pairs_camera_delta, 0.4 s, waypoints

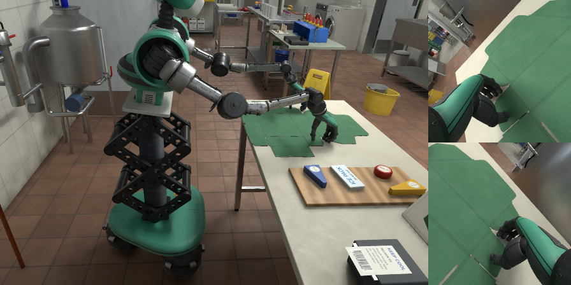R 452 -20 1305, -13 88 46, 95 -2 30, 42, tips 15 18 124, 21 74 125, 4 76 125, -12 77 122, -28 79 109. L 431 -183 1592, -14 86 49, -98 -19 4, 44, tips 15 -18 124, 21 -76 125, 4 -76 125, -12 -77 122, -28 -79 109. Base. Camera 1402, 3 -87 -49

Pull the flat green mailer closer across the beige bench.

R: position x=-34 y=+0 z=-2 grip=+3 thumb thumb_x=+0 thumb_y=+0 thumb_z=+0 index index_x=+0 index_y=+6 index_z=+1 middle middle_x=+0 middle_y=+0 middle_z=+1 ring ring_x=+0 ring_y=+0 ring_z=+0 little little_x=+0 little_y=+0 little_z=+0 | L: position x=-34 y=+0 z=-2 rotation rx=+0.0 ry=-0.1 rz=+0.2 grip=+1 thumb thumb_x=+0 thumb_y=+0 thumb_z=+0 index index_x=+1 index_y=-1 index_z=+1 middle middle_x=+0 middle_y=+0 middle_z=+0 ring ring_x=+0 ring_y=+0 ring_z=+0 little little_x=+0 little_y=+0 little_z=+0
